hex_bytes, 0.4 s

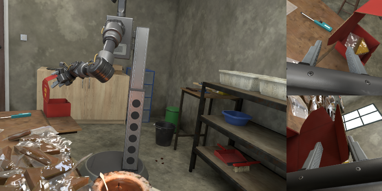R -632 260 1629, -14 13 -98, -17 -98 -11, 55. L -535 273 1428, -72 62 30, 39 0 92, 55. Base. Camera 522, 2 19 98, 99 -10 0

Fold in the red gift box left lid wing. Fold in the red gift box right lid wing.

74E84157C91676FA7F7FB8057FF82B8008008007FC800800800
